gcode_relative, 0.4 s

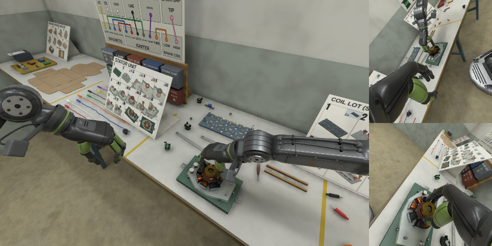R 436 -48 878, 0 1 -100, 57 82 1, 36, tips 13 19 124, 24 69 126, 6 71 126, -10 43 56, -22 42 51. L 360 250 1006, -1 1 -100, -36 93 1, 33, tips 15 -23 124, 24 -70 125, 6 -71 125, -10 -40 66, -22 -39 59. Base. Head 6 41. Camera 105 10 1383, 75 7 -66, 10 -100 0

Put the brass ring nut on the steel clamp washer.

T1 G91 G1 X1.1 Y-1.0 Z0.0 A0.0 B0.7 C-38.4 S21.4
T1 M100 (thumb) 1.8 -0.7 -0.2
T2 G91 G1 X0.3 Y-0.2 Z0.0 A0.0 B0.0 C0.0 S32.6
